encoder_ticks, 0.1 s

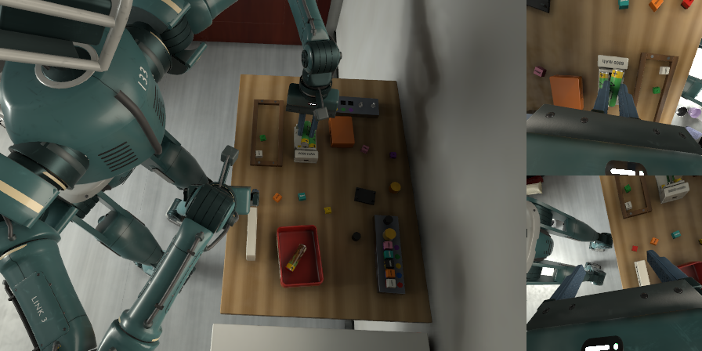R joints 81 33 -73 121 104 -78 152, 312 1 122, -20 46 -87, 91 42 1, 110. L joints 105 70 -105 122 98 -76 158, 389 254 68, 7 -19 -98, -95 -31 0, 17. Torso joints 307. Base. Camera 513 -245 841, -19 40 -90, 89 46 2
2974,2427,1221,3426,3229,1164,3781,110,3238,2847,856,3435,3161,1189,3845,17,307,0,0,2048

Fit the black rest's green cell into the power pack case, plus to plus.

2974,2427,1221,3426,3229,1164,3781,110,3224,2882,846,3477,3122,1209,3934,0,307,0,0,2048
